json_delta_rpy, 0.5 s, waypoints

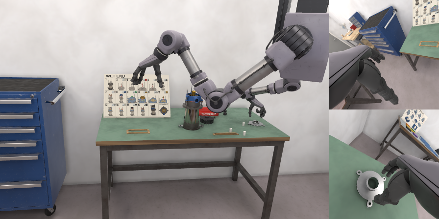R 205 -627 70, 0 0 -100, -91 -41 0, 63, tips 15 8 125, 24 86 126, 5 86 125, -11 40 66, -27 37 59. L 589 285 412, 0 0 -100, -100 0 0, 96, tips 15 12 123, 26 -105 124, 5 -106 125, -16 -106 122, -40 -102 103. Base. Camera 33 1279 653, 41 -86 -30, -90 -44 4

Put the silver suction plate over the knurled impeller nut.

{"right": {"position": {"x": -7.7, "y": -17.6, "z": -39.1}, "rotation": {"roll": 0.0, "pitch": 0.1, "yaw": -1.0}, "thumb": {"thumb_x": 0.1, "thumb_y": -0.2, "thumb_z": 0.0}, "index": {"index_x": 0.1, "index_y": 0.2, "index_z": 0.0}, "middle": {"middle_x": 0.0, "middle_y": 0.2, "middle_z": 0.0}, "ring": {"ring_x": 0.0, "ring_y": 0.0, "ring_z": 0.1}, "little": {"little_x": -0.1, "little_y": 0.0, "little_z": 0.1}}, "left": {"position": {"x": 0.3, "y": 0.2, "z": 0.2}, "thumb": {"thumb_x": 0.0, "thumb_y": -0.1, "thumb_z": 0.0}, "index": {"index_x": 0.0, "index_y": 0.1, "index_z": 0.0}}, "base": {"forward": -0.1, "left": -0.1, "turn_left": 0.0}}
